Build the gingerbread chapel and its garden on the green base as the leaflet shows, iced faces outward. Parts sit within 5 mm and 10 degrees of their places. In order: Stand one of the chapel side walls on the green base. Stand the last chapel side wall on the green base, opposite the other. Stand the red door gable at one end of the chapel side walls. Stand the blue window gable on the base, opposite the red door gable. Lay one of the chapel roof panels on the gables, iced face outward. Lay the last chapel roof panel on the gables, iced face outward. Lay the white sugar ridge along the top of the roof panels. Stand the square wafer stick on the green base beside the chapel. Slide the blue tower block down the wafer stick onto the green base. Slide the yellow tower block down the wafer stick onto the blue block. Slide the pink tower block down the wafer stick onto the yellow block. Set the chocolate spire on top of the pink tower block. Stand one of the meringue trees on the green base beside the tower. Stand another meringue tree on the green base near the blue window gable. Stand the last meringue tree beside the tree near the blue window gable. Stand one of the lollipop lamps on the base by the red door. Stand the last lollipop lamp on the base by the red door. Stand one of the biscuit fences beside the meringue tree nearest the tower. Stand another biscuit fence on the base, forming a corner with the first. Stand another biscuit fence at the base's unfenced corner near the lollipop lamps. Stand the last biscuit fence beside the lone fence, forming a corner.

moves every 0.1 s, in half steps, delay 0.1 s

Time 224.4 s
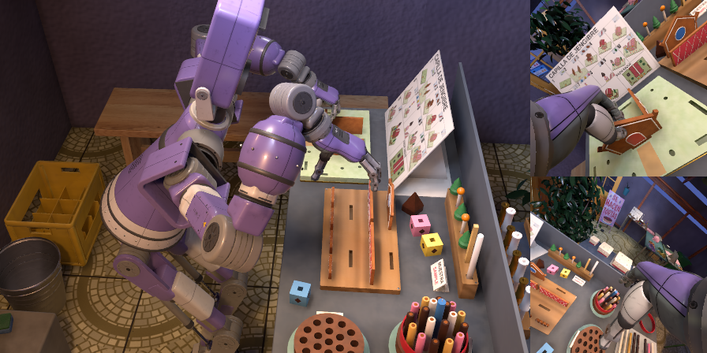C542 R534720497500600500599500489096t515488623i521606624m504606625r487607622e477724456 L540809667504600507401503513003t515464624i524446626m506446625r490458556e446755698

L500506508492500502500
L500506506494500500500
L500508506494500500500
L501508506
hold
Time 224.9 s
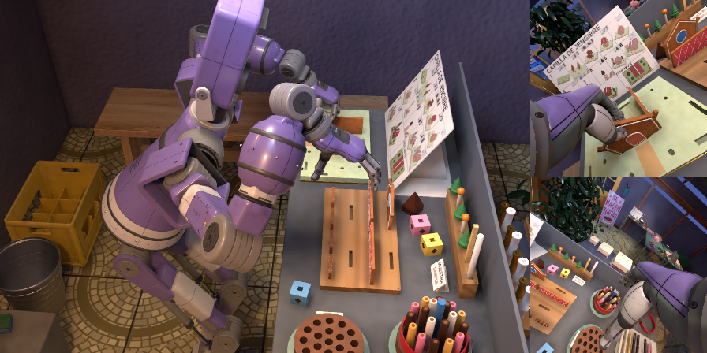C542 R534720497500600500599500489096t515488623i521606624m504606625r487607622e477724456 L540811669503600501401503513003t515464624i524446626m506446625r490458556e445755698

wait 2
L500500500t500494499i499503499m500503499
L500498500t501500500i500501500m500501500
Lt500501500i500499500m500499500
Lt500501500i500498500m500498500
Lt500501500i500497500m500497500
Lt500502500i500497500m500497500
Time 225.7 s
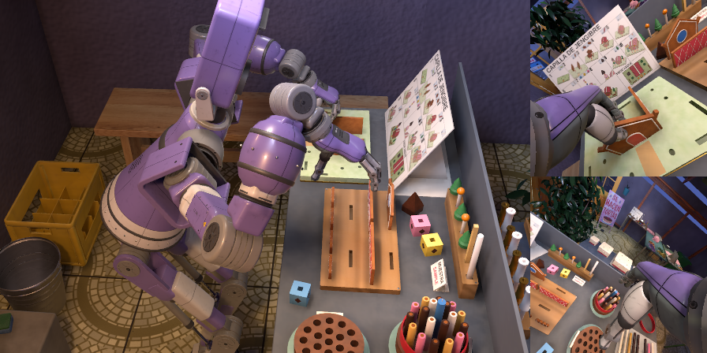C542 R534720497500600500599500489096t515488623i521606624m504606625r487607622e478724456 L540811669503600501401503513007t516466625i524445626m506445626r490458556e445755698

Lt500508500i500490500m500490500r500501504
Lt500507500r500502506
Lt500504500r500502506
Lr500501506
hold
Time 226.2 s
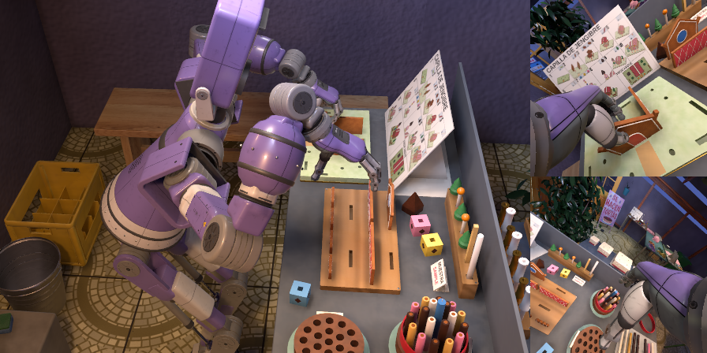C542 R534720497500600500599500489096t515488623i521606624m504606625r487607622e478724456 L540811669503600501401503513024t515473625i524434626m506435626r490460561e445755698

Lr500500503
hold
hold
hold
hold
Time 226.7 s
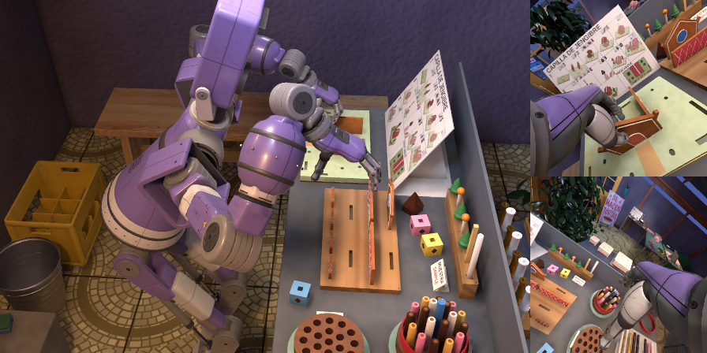C542 R534720497500600500599500489096t515488623i521606624m504606625r487607622e478724456 L540811669503600501401503513024t515473625i524434626m506434626r490460566e445755698

L498482500
L498466500
L498458499e496502499
L500454498e502504500
Re496498499 L500452500e502504500
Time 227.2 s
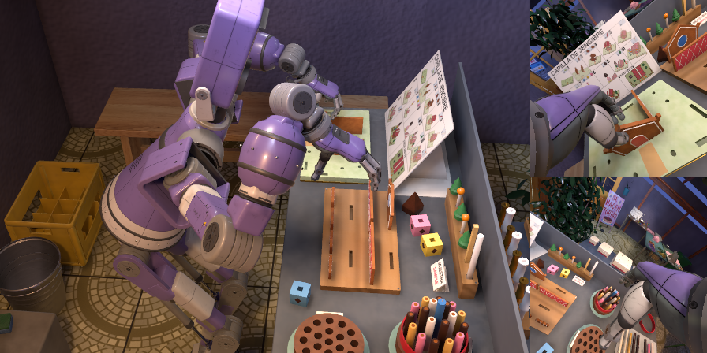C542 R534720497500600500599500489096t515488623i521606624m504606625r487607622e477724456 L540805669503600501401503513024t515473625i524434626m506434626r490460566e444755698

L500458500
L500472500
hold
hold
L500500500
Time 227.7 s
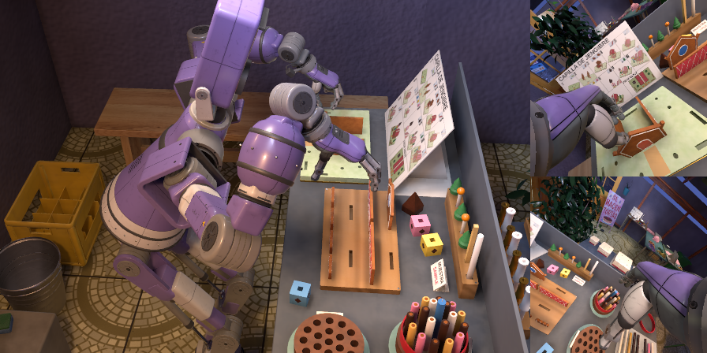C542 R534720497500600500599500489096t515488623i521606624m504606625r487607622e477723456 L540796669503600501401503513024t515473625i524434626m506434626r490460566e444756698

B500500499
B500501490
B501502474
B502503457
B503503445
B503503438
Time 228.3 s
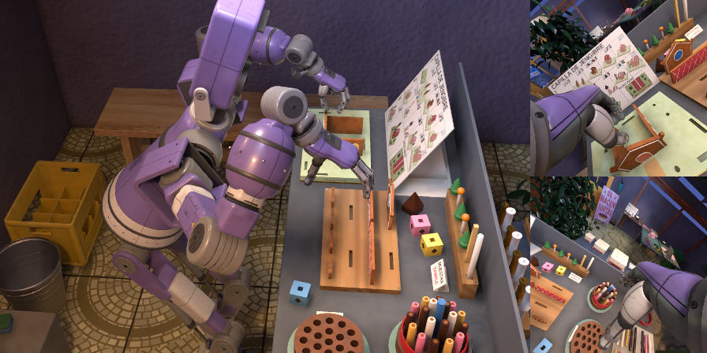C542 R528720491500600500598500482096t515488623i521606624m504606625r487607622e469723454 L547796662503600501402503520024t515473625i524434626m506434626r490460566e454756697

B503504437
B503504443
B502503456
B501501473
hold
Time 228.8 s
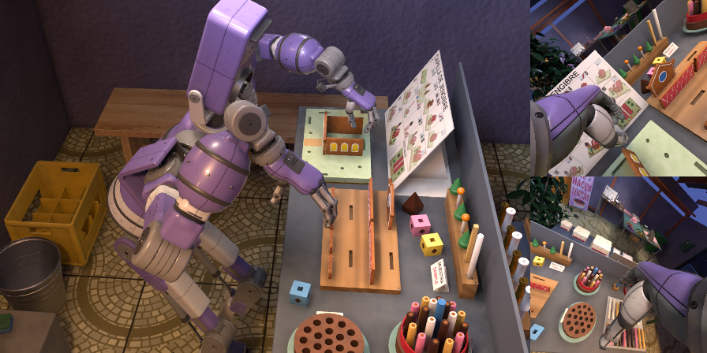C542 R511720475500600500592500462096t515488623i521606624m504606625r487607622e444724452 L564796638503600500408503540024t515473625i524434626m506434626r490460566e481756693

hold
hold
hold
hold
hold
